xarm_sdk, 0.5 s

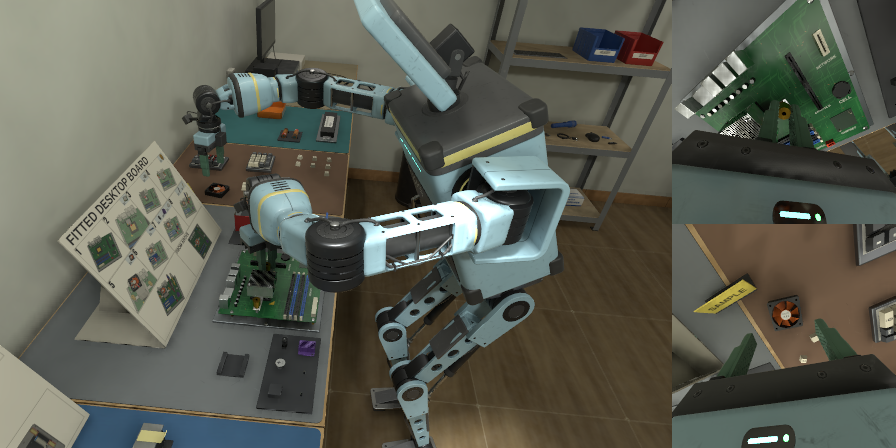R 652 -379 98, 0 0 -100, -40 -92 1, 82. L 494 57 55, 0 0 -100, -87 -50 0, 15. Base. Camera 491 896 764, -15 -81 -57, -99 14 7
right.set_servo_cartesian([652.1, -378.5, 97.9, 179.7, 0.2, -23.4])
right.set_gripper_position(634)
left.set_servo_cartesian([494.4, 57.4, 55.4, -180.0, 0.1, -60.1])
left.set_gripper_position(119)
base.move(0.0, 0.0, 0.0)

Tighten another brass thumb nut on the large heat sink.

right.set_servo_cartesian([652.4, -378.0, 97.9, 179.7, 0.2, -23.4])
left.set_servo_cartesian([495.2, 57.9, 55.4, -180.0, 0.1, -37.0])
left.set_gripper_position(235)
base.move(-0.1, 0.1, 0.0)
